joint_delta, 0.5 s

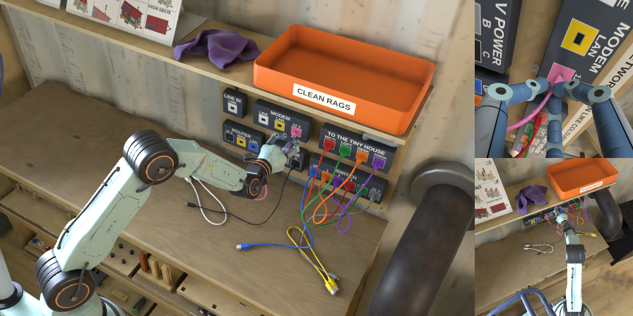R joints 26 35 98 -28 -50 29, 703 -251 273, 99 -8 -6, 5 -15 99, 10, tips 0 -16 146, 6 4 142, -13 9 145. Torso joints 283. Base. Camera -348 -690 1298, 61 37 -70, 51 -86 0

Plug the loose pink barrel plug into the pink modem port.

R503503500498497500499t500507501i508505505m504496501 B500500500
